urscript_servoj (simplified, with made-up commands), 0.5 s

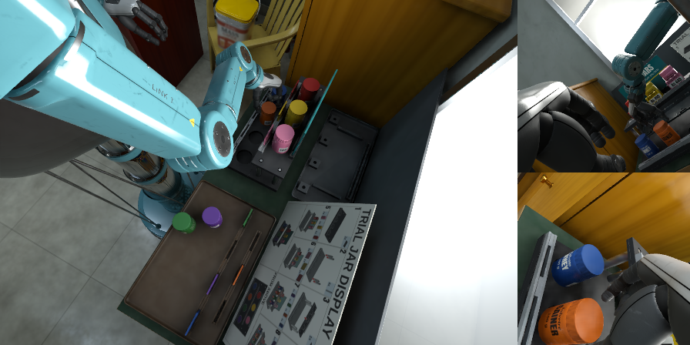R joints 20 14 -53 77 -15 -68 57, 434 -154 959, -3 -25 -97, 100 -9 -1, 41, tips 15 8 124, 15 85 126, 6 43 74. L joints -26 50 -33 111 2 19 18, 246 141 1079, 42 -52 -74, -48 57 -67, 22, tips 15 -28 125, 21 -65 125, 4 -65 126. Torso joints 609. Base. Camera 85 -481 1578, 27 24 -93, 79 -61 7
right: servoj([0.3429, 0.2523, -0.9275, 1.3363, -0.2586, -1.1782, 1.0005])
right: rq_move(146)
right: set_thumb([0.015, 0.008, 0.124])
right: set_index([0.015, 0.085, 0.126])
right: set_middle([0.006, 0.043, 0.074])
left: servoj([-0.4556, 0.8730, -0.5772, 1.9383, 0.0351, 0.3363, 0.3171])
left: rq_move(197)
left: set_thumb([0.015, -0.028, 0.125])
left: set_index([0.021, -0.065, 0.125])
left: set_middle([0.004, -0.065, 0.126])
set_torso([0.609])
set_base([0.000, 0.000, 0.0000])

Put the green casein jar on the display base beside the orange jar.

right: servoj([0.1153, 0.4141, -0.9302, 1.7165, -0.3490, -1.4153, 1.1516])
right: rq_move(144)
left: set_thumb([0.015, -0.029, 0.125])
left: set_index([0.021, -0.064, 0.125])
set_base([0.000, 0.000, -0.0004])
